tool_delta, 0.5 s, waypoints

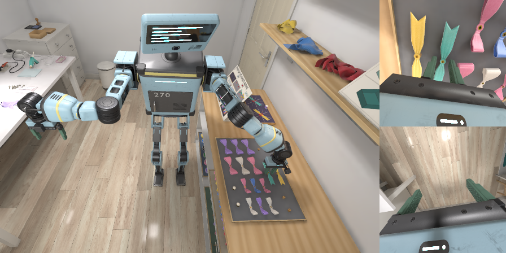R -624 742 645, 0 100 0, 100 0 6, 110. L 548 939 632, 0 100 0, -100 0 -5, 30. Base. Camera 969, 6 69 72, 100 -8 0

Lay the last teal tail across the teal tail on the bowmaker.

R500500500500500500500 L500500500500500500486 B501500500
